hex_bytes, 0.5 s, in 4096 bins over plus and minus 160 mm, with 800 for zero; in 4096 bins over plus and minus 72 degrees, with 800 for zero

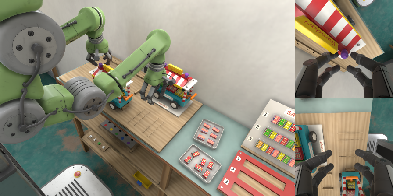R 48 563 606, -1 100 1, -64 0 -77, 51, tips 19 -33 146, 18 33 147, -18 34 147, -18 -33 147. L -202 517 792, -5 93 35, -99 -2 -10, 26, tips 18 22 147, 18 -20 146, -18 -16 146, -18 14 146. Base. Camera 732, 3 69 72, 100 -4 0

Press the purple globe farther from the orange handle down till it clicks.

8008008008008008009978008008008008008008008008008008008007BD80874F800800800CB98007EE8038008147FF800800800800800800800800800
